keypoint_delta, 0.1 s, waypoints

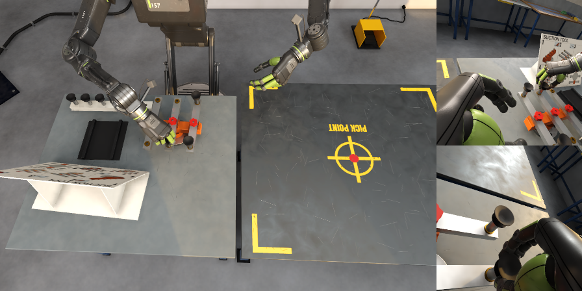R -214 829 449, 2 100 -4, 83 -4 -55, 21, tips 15 27 124, 24 63 125, 6 63 125, -10 43 56, -22 42 51. L 111 672 602, -80 57 17, 21 0 98, 44, tips 15 -17 124, 24 -76 125, 7 -76 125, -10 -40 66, -21 -39 60. Base. Camera 965, -2 89 45, 100 3 0

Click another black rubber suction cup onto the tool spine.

R502500501492501500500501495t500498500i500502500m500502500r500500500l501499502 L500500500499500496501500504t500499500i500500500m500500500r500500500l500500500 B500500500
